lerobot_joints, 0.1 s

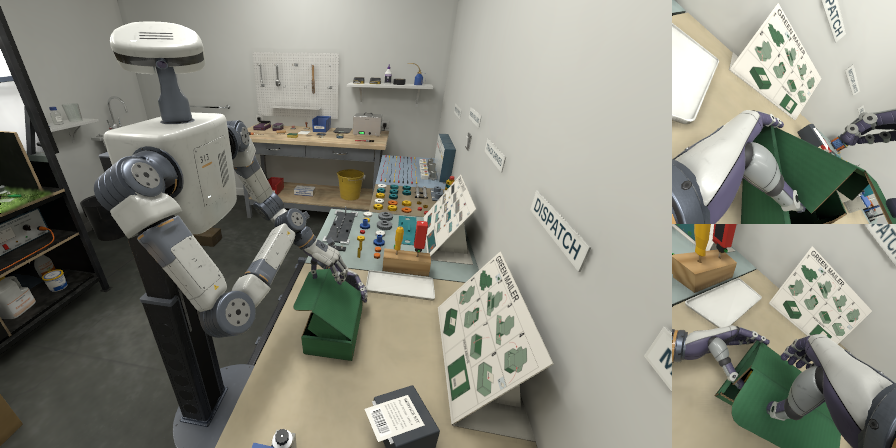R joints 33 10 -72 110 -2 -98 71, 429 56 176, 4 1 -100, 100 2 4, 68, tips 12 4 124, 21 87 125, 4 87 125, -12 88 121, -27 88 109. L joints 6 26 -34 66 -26 42 136, 482 94 83, 1 -100 -4, -100 -1 4, 96, tips 10 17 120, 21 -106 124, 4 -108 125, -13 -115 117, -28 -116 94. Torso joints 883. Base. Camera 592 -765 812, -15 87 -47, 98 17 1
{"right_j1.pos": 33.2, "right_j2.pos": 10.2, "right_j3.pos": -72.1, "right_j4.pos": 110.1, "right_j5.pos": -2.3, "right_j6.pos": -97.8, "right_j7.pos": 71.3, "right_grip.pos": 71, "right_thumb_x.pos": 11.9, "right_thumb_y.pos": 3.7, "right_thumb_z.pos": 123.9, "right_index_x.pos": 21.1, "right_index_y.pos": 86.7, "right_index_z.pos": 125.4, "right_middle_x.pos": 3.9, "right_middle_y.pos": 87.1, "right_middle_z.pos": 125.3, "right_ring_x.pos": -12.5, "right_ring_y.pos": 87.9, "right_ring_z.pos": 121.2, "right_little_x.pos": -26.9, "right_little_y.pos": 88.4, "right_little_z.pos": 109.4, "left_j1.pos": 6.0, "left_j2.pos": 26.2, "left_j3.pos": -34.0, "left_j4.pos": 66.1, "left_j5.pos": -26.1, "left_j6.pos": 41.8, "left_j7.pos": 135.8, "left_grip.pos": 100, "left_thumb_x.pos": 9.9, "left_thumb_y.pos": 17.5, "left_thumb_z.pos": 119.9, "left_index_x.pos": 21.3, "left_index_y.pos": -106.2, "left_index_z.pos": 123.7, "left_middle_x.pos": 3.8, "left_middle_y.pos": -108.3, "left_middle_z.pos": 124.6, "left_ring_x.pos": -13.0, "left_ring_y.pos": -115.4, "left_ring_z.pos": 116.7, "left_little_x.pos": -28.2, "left_little_y.pos": -115.7, "left_little_z.pos": 93.7, "t1.pos": 882.5, "forward.pos": 0.0, "left.pos": 0.0, "turn_left.pos": 0.0}

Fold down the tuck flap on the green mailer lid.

{"right_j1.pos": 32.4, "right_j2.pos": 10.3, "right_j3.pos": -76.0, "right_j4.pos": 106.7, "right_j5.pos": -7.3, "right_j6.pos": -93.5, "right_j7.pos": 74.7, "right_grip.pos": 70, "right_thumb_x.pos": 17.6, "right_thumb_y.pos": 5.0, "right_thumb_z.pos": 124.5, "right_index_x.pos": 21.1, "right_index_y.pos": 86.7, "right_index_z.pos": 125.4, "right_middle_x.pos": 3.9, "right_middle_y.pos": 86.8, "right_middle_z.pos": 125.3, "right_ring_x.pos": -12.4, "right_ring_y.pos": 87.2, "right_ring_z.pos": 121.5, "right_little_x.pos": -27.1, "right_little_y.pos": 89.7, "right_little_z.pos": 109.4, "left_j1.pos": 6.2, "left_j2.pos": 26.6, "left_j3.pos": -34.4, "left_j4.pos": 66.5, "left_j5.pos": -26.2, "left_j6.pos": 41.0, "left_j7.pos": 136.7, "left_grip.pos": 100, "left_thumb_x.pos": 16.3, "left_thumb_y.pos": 15.4, "left_thumb_z.pos": 121.1, "left_index_x.pos": 21.4, "left_index_y.pos": -105.6, "left_index_z.pos": 123.7, "left_middle_x.pos": 3.8, "left_middle_y.pos": -107.3, "left_middle_z.pos": 124.8, "left_ring_x.pos": -13.1, "left_ring_y.pos": -115.1, "left_ring_z.pos": 116.7, "left_little_x.pos": -28.3, "left_little_y.pos": -115.8, "left_little_z.pos": 93.6, "t1.pos": 882.9, "forward.pos": 0.0, "left.pos": 0.0, "turn_left.pos": 0.0}
